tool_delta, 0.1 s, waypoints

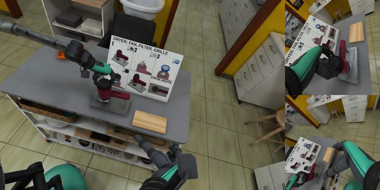R 103 381 140, -23 50 83, 92 39 2, 96, tips 15 -12 123, 21 106 124, 4 106 125, -13 107 122, -28 104 102. L -96 588 504, -2 100 1, -93 -1 -38, 51, tips 14 -14 125, 25 -80 125, 6 -79 125, -10 -42 56, -22 -42 51. Base. Camera 760, 13 79 60, 99 -16 0

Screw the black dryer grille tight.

R498500499500500500500 L501501501501501577486t504471493i497518497m500516496r500499499l501500500 B500500500
